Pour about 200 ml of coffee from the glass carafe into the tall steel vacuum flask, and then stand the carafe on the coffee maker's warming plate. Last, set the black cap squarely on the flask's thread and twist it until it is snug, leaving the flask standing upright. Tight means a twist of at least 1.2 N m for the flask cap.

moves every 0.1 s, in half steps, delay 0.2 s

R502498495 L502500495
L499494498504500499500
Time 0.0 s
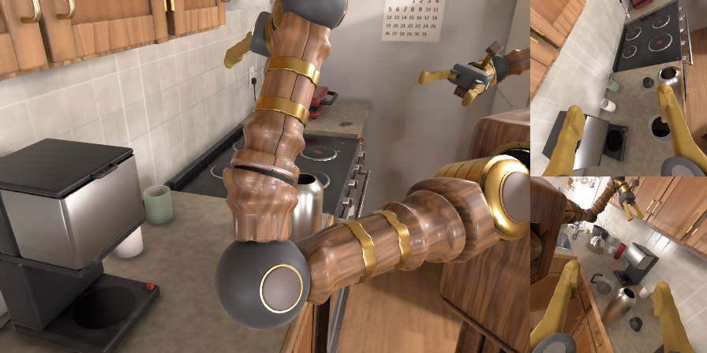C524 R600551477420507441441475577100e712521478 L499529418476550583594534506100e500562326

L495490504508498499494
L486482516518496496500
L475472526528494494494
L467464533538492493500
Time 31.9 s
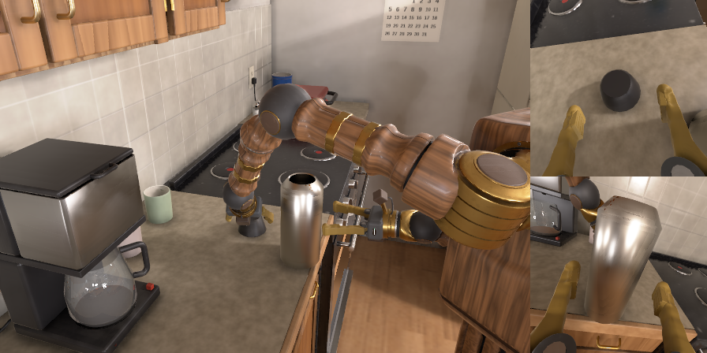C524 R538626466408509537538500593100e664636441 L489644497509571570599500488100e511544414

L502500493
R502500495
hold
hold
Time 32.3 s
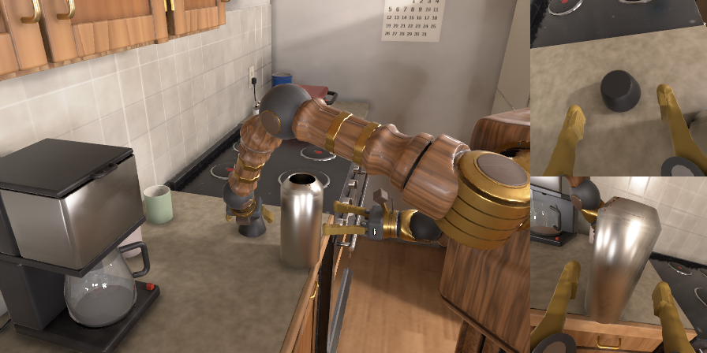C524 R538626466408509537538500593100e664636441 L489644497509571570599500488100e511544414

R494500500 L504504499
R482502504501500502500 L505514507
R465504510 L505528519
R454506514 L506538528
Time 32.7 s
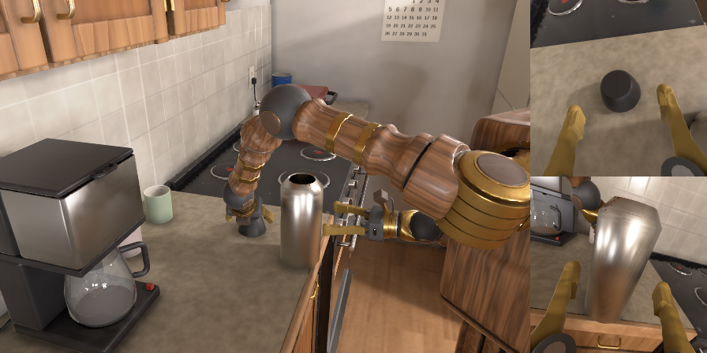C524 R537626466408509537538500593100e663636441 L489644497509571570599500488100e512545415

R450504516 L507540531
R452504515 L508538529
R460502512 L508530523
R469502507 L505524515
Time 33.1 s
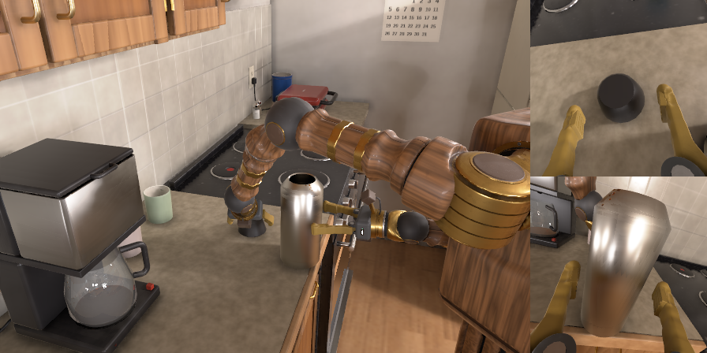C524 R531627469408508538538500593100e657635441 L490650503509571570599499487100e514552419

R478500504e465476526 L505516509
R486500503e472478529 L504512501
R492500501 L503504497
R497500499
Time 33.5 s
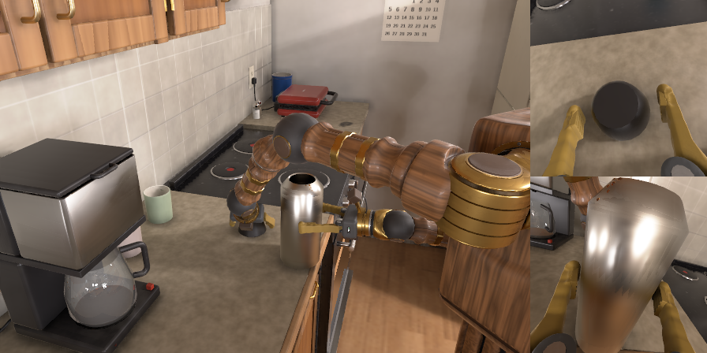C524 R524628471408508538538500593100e651632442 L490656508509571570599499487100e518561423

hold
hold
R503498497500500500490 L502496487501498502460
R503498497500500500460 L502496487501498502460
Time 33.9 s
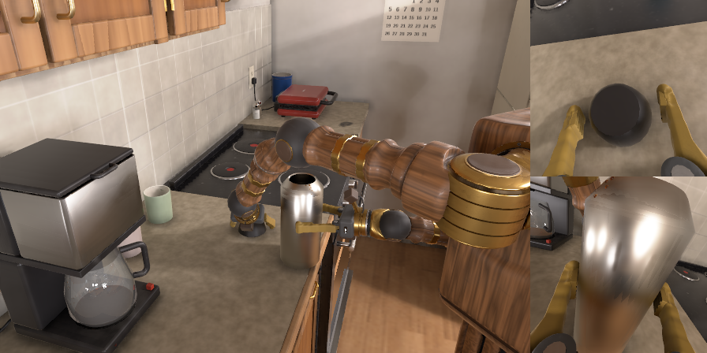C524 R523628472408508538538500593100e650631443 L491656509509571570599500487100e518562424

R503498497500500500490 L502496487501498502460
R503498497500500500490 L502496487500498500460
R503498497500500500490 L502496487500500500490
L502496487500500500490
